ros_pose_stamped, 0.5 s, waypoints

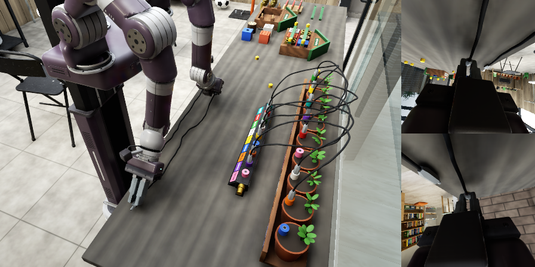R 267 -383 43, -3 -67 -74, 100 -8 3, 13. L 300 212 43, 4 66 -75, -100 3 -3, 13. Base. Camera 612 -743 742, -27 67 -69, 93 37 0
right_pose: {position: {x: 0.2666, y: -0.3829, z: 0.0428}, orientation: {x: 0.688, y: 0.629, z: -0.257, w: 0.255}}
right_gripper: {position: 0.0126}
left_pose: {position: {x: 0.2998, y: 0.2117, z: 0.0425}, orientation: {x: -0.653, y: 0.668, z: 0.238, w: 0.265}}
left_gripper: {position: 0.0126}
base: {forward: 0.0000, left: 0.0000, turn_left: 0.000}

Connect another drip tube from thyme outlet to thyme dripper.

right_pose: {position: {x: 0.3051, y: -0.3714, z: 0.1365}, orientation: {x: 0.821, y: 0.552, z: -0.045, w: 0.139}}
right_gripper: {position: 0.0000}
left_pose: {position: {x: 0.3303, y: 0.1858, z: 0.1374}, orientation: {x: -0.716, y: 0.659, z: 0.145, w: 0.178}}
left_gripper: {position: 0.0000}
base: {forward: 0.0001, left: -0.0002, turn_left: 0.000}
